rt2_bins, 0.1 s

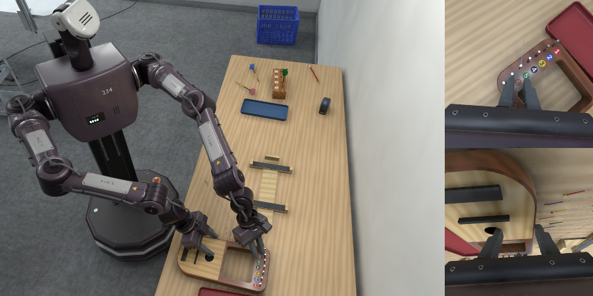R 683 108 837, 42 40 -81, -71 71 -1, 54. L 794 216 847, 49 1 -87, 3 -100 0, 14. Camera 1104 -138 1879, -55 37 -75, 56 83 1

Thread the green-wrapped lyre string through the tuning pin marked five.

0 129 128 132 128 126 126 153 128 128 128 128 128 128 221
